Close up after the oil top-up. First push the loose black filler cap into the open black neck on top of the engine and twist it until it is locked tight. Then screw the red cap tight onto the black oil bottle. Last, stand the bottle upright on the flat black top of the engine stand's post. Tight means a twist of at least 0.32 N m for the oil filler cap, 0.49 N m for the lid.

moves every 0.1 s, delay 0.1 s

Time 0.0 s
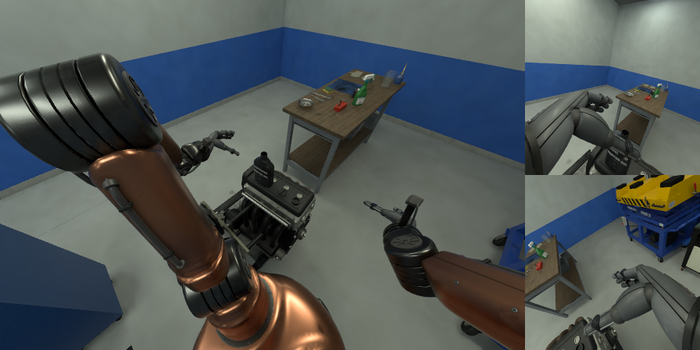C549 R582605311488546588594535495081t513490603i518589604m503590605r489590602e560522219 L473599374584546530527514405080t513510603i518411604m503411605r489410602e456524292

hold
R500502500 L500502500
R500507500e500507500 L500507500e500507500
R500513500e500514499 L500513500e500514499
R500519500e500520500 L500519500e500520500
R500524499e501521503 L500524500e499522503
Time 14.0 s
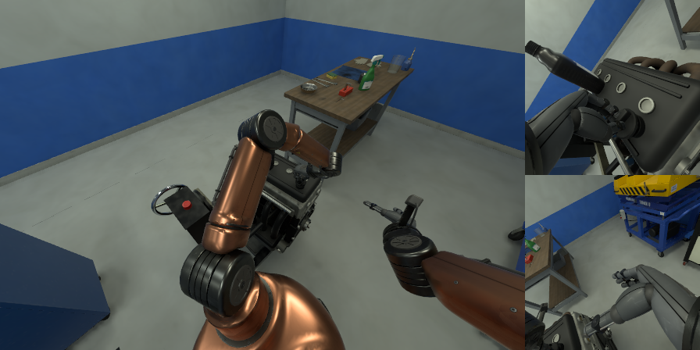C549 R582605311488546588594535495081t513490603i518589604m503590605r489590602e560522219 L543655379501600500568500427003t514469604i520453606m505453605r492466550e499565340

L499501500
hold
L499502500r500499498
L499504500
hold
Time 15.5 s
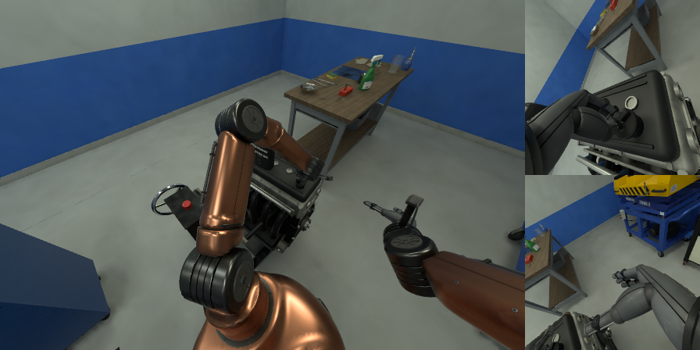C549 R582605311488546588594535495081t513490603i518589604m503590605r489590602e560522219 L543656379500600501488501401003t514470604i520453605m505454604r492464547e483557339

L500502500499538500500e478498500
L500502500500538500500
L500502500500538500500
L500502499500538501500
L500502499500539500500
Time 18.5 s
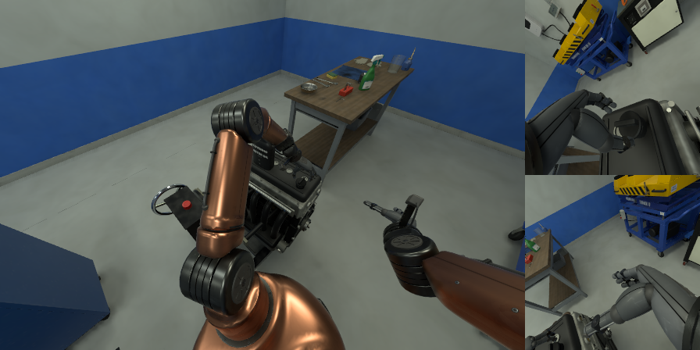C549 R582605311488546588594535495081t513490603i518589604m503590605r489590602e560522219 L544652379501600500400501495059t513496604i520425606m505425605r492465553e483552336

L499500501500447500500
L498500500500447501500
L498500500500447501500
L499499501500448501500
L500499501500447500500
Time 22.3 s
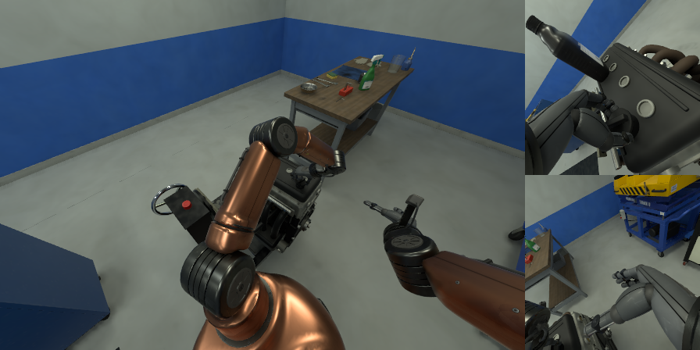C549 R582605311487546588594535495081t513490603i518589604m503590605r489590602e559522219 L543659379501600500577499436041t514490605i520436605m504436605r492466551e504567339

L499500499500538501500r500500498
L499500500500538500500
L499500499500538500500t502454481r500499498
L499500499501538500500
L499500499501538500500
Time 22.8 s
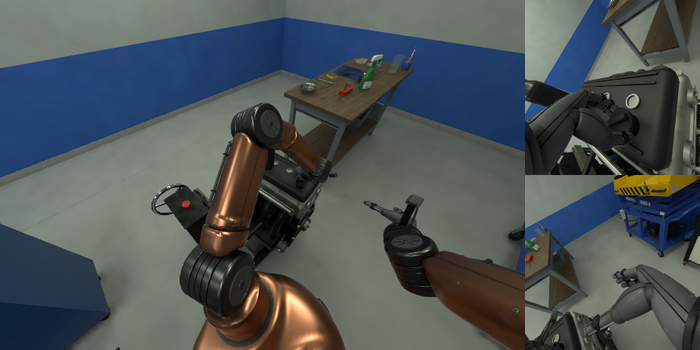C549 R582605311487546588594535495081t513490603i518589604m503590605r489590602e559522218 L544659379501600500517500401041t515489605i520435605m505435605r492465548e494558338

L499500500500538500500e475492501
L499500500500538500500t501455482i497525493r500499499
L499500500501537500500
L498500500501538500500
L498500500501538500500
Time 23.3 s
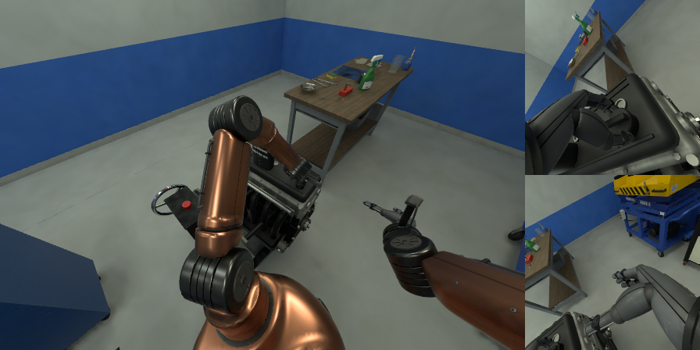C549 R582605311487546588594535495081t513490603i518589604m503590605r489590602e559522219 L544659379500600500449500414041t514489605i520435605m505435605r492464547e482555338

L498500500500537500500
L498500500500538500500
L499500501500538499500
L498500501501538499500
L498500501501537499500e502511506
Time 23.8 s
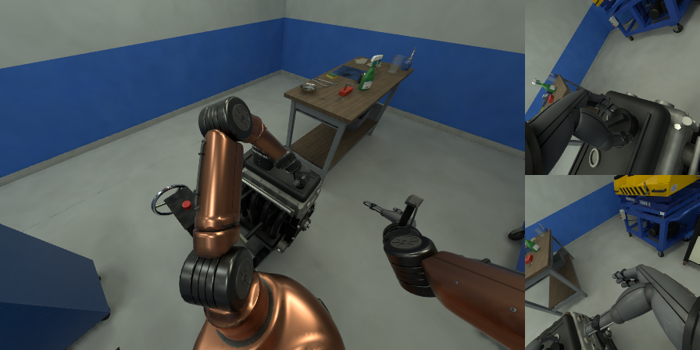C549 R582605311487546588594535495081t513490603i518589604m503590605r489590602e559522219 L544659379500600500406500467041t513489605i520435606m505434606r492464547e478557340

L499500502500537500500
L499500502500537500500
L499500502501538499500
L499500502501537499500t502456482i498526492
L499500503500531500500
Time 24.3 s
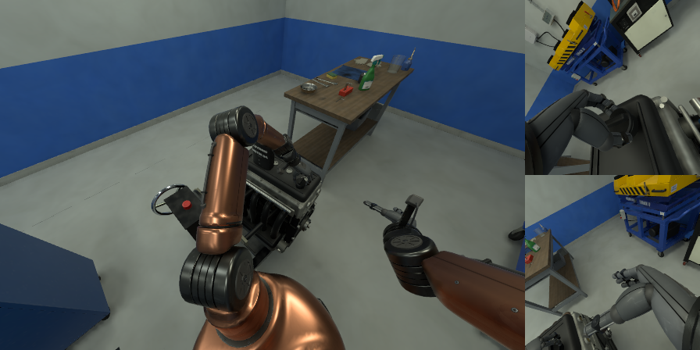C549 R582605311488546588594535495081t513490603i518589604m503590605r489590602e560522219 L543659378501600500407500536041t513489604i520435606m505434606r492464547e483566344

L500500503500524500500
L500500503500514500500
hold
hold
Lt501465489i497519495m500519493
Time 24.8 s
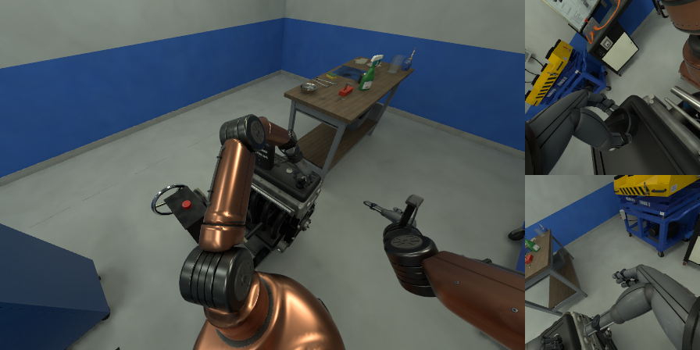C549 R582605311488546588594535495081t513490603i518589604m503590605r489590602e559522219 L543659379500600500417500556041t512489604i521435605m505434606r492464547e486570346

Lt500487498i499507499m500507498
L500499502t500501500i500499500m500499500
Lt500503500i500497500m499497500
Lt500505500i500496500m500496500
Lt501512499i499488499m500488499r500501504
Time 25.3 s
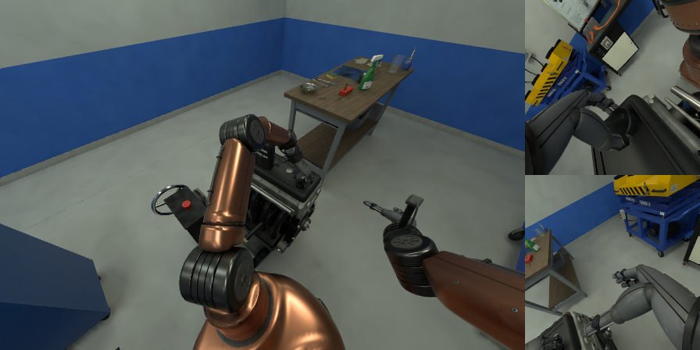C549 R582605311488546588594535495081t513490603i518589604m503590605r489590602e560522219 L543659379500600500417500556048t512492604i521431606m505430606r492464547e486570345

Lt501508499i499488499r500502505
L500500500500500499500t501504500i499494500m500495500r500502505
Lt500499500i500501500m500502500r500501505
hold
L501499500500498500500t500498500
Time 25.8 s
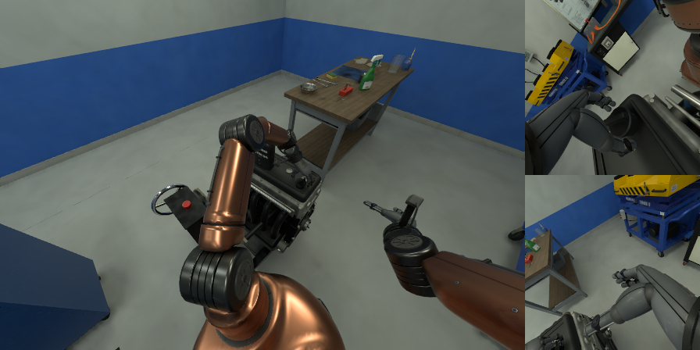C549 R582605311488546588594535495081t513490603i518589604m503590605r489590602e560522219 L543659379501600500417501556062t513498604i520423605m506424605r492467554e486571345

L501500500500488500500i500501500
L500500500500475500500
L499499500500462500500
L499499499500454500500
L500499499500451500500
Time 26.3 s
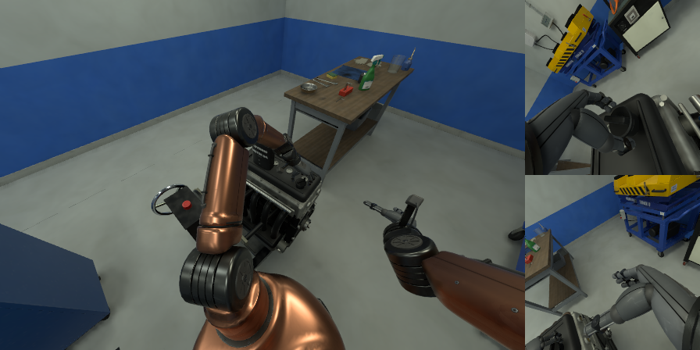C549 R582605311488546588594535495081t513490603i518589604m503590605r489590602e560522219 L544659379501600500400501507060t513497604i520424605m506424605r492466555e480562342

L500500500500450500500
L500500501500450500500
L499500501500450500500
L499499500500450500500
L499500500500451500500e515500499
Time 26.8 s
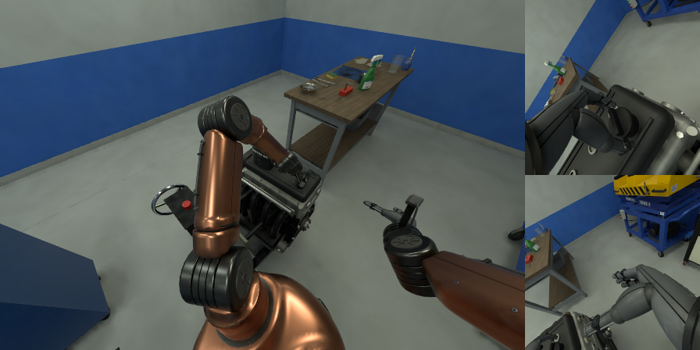C549 R582605311488546588594535495081t513490603i518589604m503590605r489590602e560522219 L544659379501600500435501424060t513497604i520424605m506424605r492466555e480556338

L500500501500451501500
L499500501500450501500e528506501
L500499501500450501500
L500499501500450500500
L500499500500450500500
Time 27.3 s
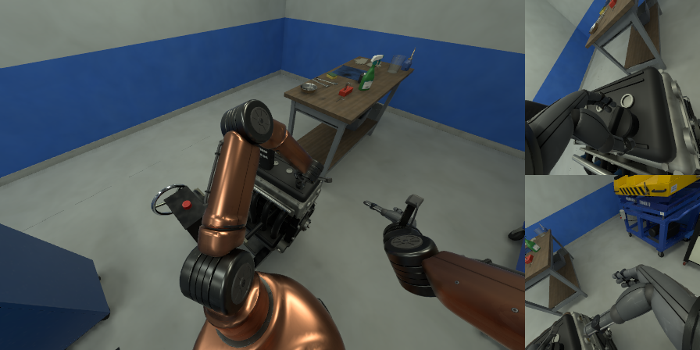C549 R582605311488546588594535495081t513490603i518589604m503590605r489590602e560522219 L544659379501600500521500402060t513497604i520424605m506424605r492466555e494559339

L499500500500450501500e528520503
L500500500500451501500
L500500500499452501500
L500499500499458500500
L500499500500468500500
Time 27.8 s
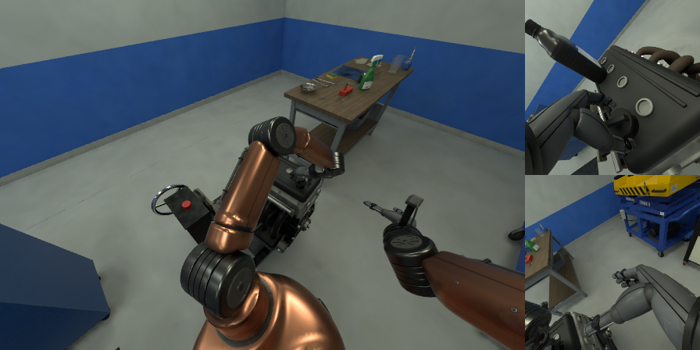C549 R582605311488546588594535495081t513490603i518589604m503590605r489590602e559522219 L543659379501600500589499455060t513497604i520424605m506424605r492466555e507571340

L499500499500482500500
hold
hold
hold
Lt500493500i500506500m500505500
hold
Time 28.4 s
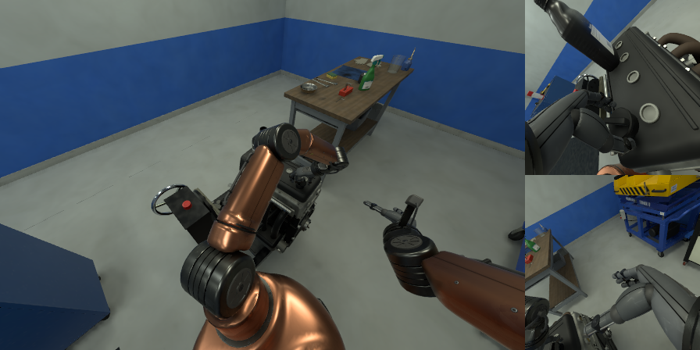C549 R582605311488546588594535495081t513490603i518589604m503590605r489590602e560522219 L543659379501600500595499469060t513497604i520424605m506424605r492466555e509573340

Li500506500m500505500
Lt500495500i500505500m500505500
Lt500500501i500505500m500505500
Li500505500m500505500
Li499500500m500505500
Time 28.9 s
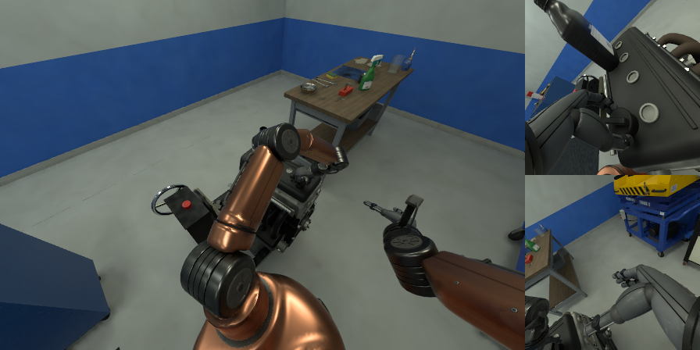C549 R582605311488546588594535495081t513490603i518589604m503590605r489590602e560522219 L543659379501600500595499469047t513492605i520433605m506432605r492466555e509573340

Lt500499500i499500500m499500500
Lt501480497i499508499m500507498r500500499
Lt503463490i499517497m499515495r500500498
Lt505454483i498523494m499521492
Li498523494m499521492r500500497
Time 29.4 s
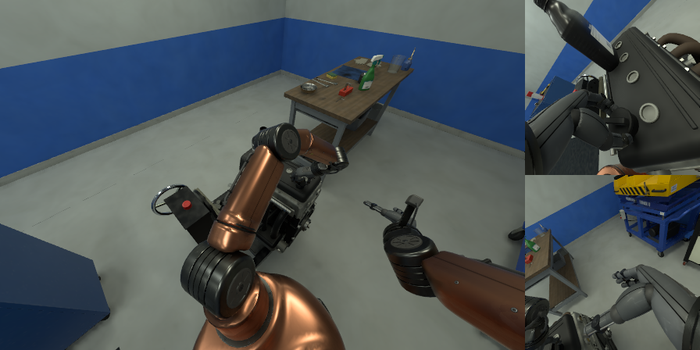C549 R582605311488546588594535495081t513490603i518589604m503590605r489590602e559522219 L543659379501600500595499469042t512489604i520434605m505434605r492466554e509573340

L499499501500505500500t505455482i498526493m500524492
L499499501500514500500i498526493r500500498
L499499501501523500500r500500498
L500500501501531500500
L500500500500536500500t506454481r500500498
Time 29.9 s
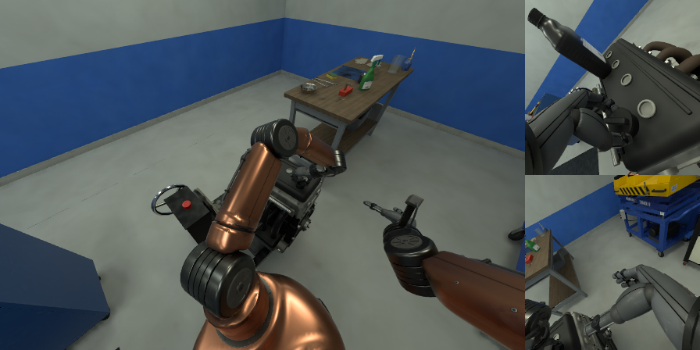C549 R582605311487546588594535495081t513490603i518589604m503590605r489590602e560522219 L543659379501600501581500441041t512490605i521435605m505435605r492466550e505568340

L500500500500538500500
L500500500500538500500r500499498e479485499
L500500500501537500500
L500500500501537500500
L500500500500537500500
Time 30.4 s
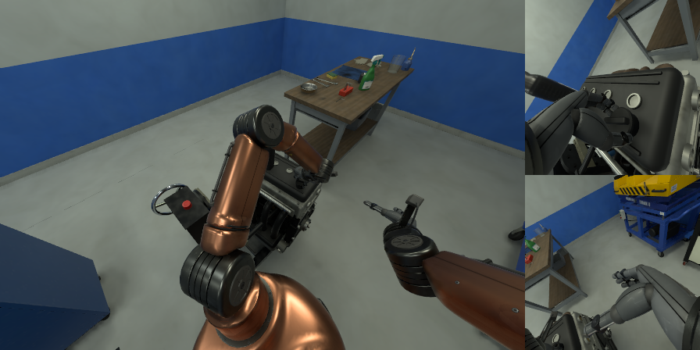C549 R582605311488546588594535495081t513490603i518589604m503590605r489590602e560522219 L544659379501600500524500403041t513489605i521435605m505435605r492465548e495559339

L500500500500538500500r500499499
L500500500501538500500e475493500
L500500500501537500500
L500500499500537500500
L500500499500537500500
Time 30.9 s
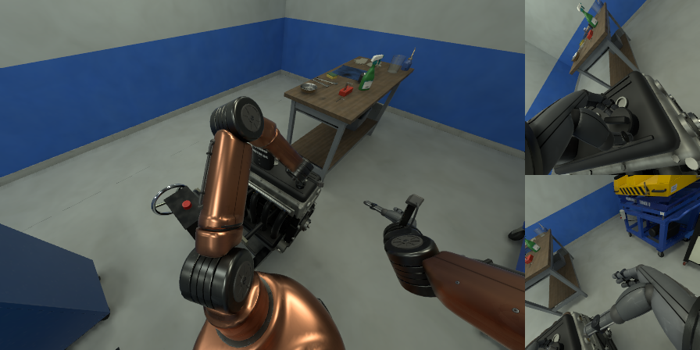C549 R582605311488546588594535495081t513490603i518589604m503590605r489590602e560522219 L543659379500600500456500410041t514489605i521434605m505435605r492464547e483556338

L500500499500537500500
L500500499500537499500
L500500500500537499500
L500500500500537500500
L500500500500537500500
